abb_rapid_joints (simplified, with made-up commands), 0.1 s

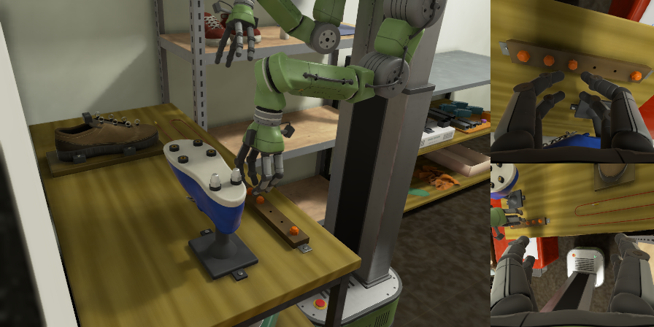R joints 15 -34 31 137 144 151 -148, 344 -164 268, 37 32 -87, 0 -94 -34, 126, tips 18 -74 147, 18 74 147, -18 74 147, -18 -74 147. L joints 0 -7 16 94 140 114 64, 471 204 70, 17 4 -98, -19 98 0, 24, tips 19 20 147, 18 -20 146, -18 -19 146, -18 20 147. Torso joints 826. Base. Camera 872 878 538, -43 -77 -47, -88 47 2
T_ROB_R: MoveAbsJ [15.0,-34.2,30.5,137.4,143.7,150.6,-148.5], v10, fine, tool0;
T_ROB_R: g_MoveTo 126.1;
T_ROB_R: Set_thumb [18.4,-73.8,146.7];
T_ROB_R: Set_index [18.4,73.6,146.7];
T_ROB_R: Set_middle [-18.4,73.6,146.7];
T_ROB_R: Set_ring [-18.4,-73.6,146.7];
T_ROB_L: MoveAbsJ [-0.4,-6.9,15.9,93.9,140.4,113.8,63.8], v10, fine, tool0;
T_ROB_L: g_MoveTo 24.0;
T_ROB_L: Set_thumb [18.6,20.1,146.6];
T_ROB_L: Set_index [18.4,-19.8,146.4];
T_ROB_L: Set_middle [-18.4,-19.4,146.2];
T_ROB_L: Set_ring [-18.4,19.9,146.7];
Set_torso [825.7];
Set_base [0.0,0.0,0.0];

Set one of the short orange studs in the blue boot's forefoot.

T_ROB_L: MoveAbsJ [0.0,-6.9,15.2,93.7,141.8,111.9,64.1], v30, fine, tool0;
T_ROB_L: g_MoveTo 15.5;
T_ROB_L: Set_thumb [18.6,15.1,144.6];
T_ROB_L: Set_index [18.4,-13.8,144.4];
T_ROB_L: Set_middle [-18.4,-13.4,144.2];
T_ROB_L: Set_ring [-18.4,12.8,143.7];
